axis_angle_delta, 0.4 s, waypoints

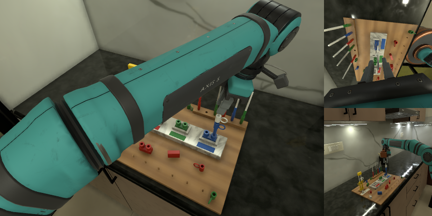R 670 -442 206, 0 21 -98, -100 -3 0, 24. Camera 286 -381 587, 66 19 -72, 22 -97 -6

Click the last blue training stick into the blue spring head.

position: 3.3 -2.0 8.9; rotation: -0.75 -0.14 0.65 4.7; gripper: 1.6
